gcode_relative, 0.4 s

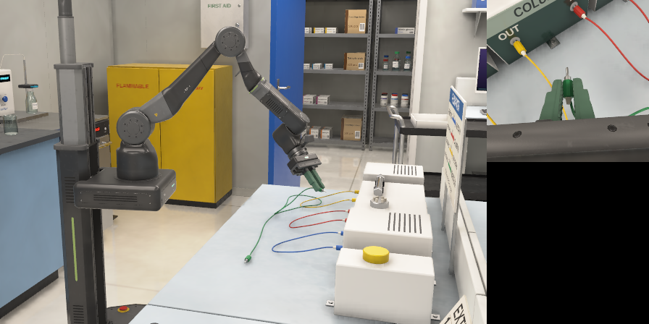R 693 -22 90, 53 -49 -70, -67 -74 1, 12. Base. Camera 637 -1873 598, -10 97 -22, 99 11 1

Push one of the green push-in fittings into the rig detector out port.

G91 G1 X40.8 Y89.0 Z-8.7 A-0.1 B-0.1 C12.8 S0.1
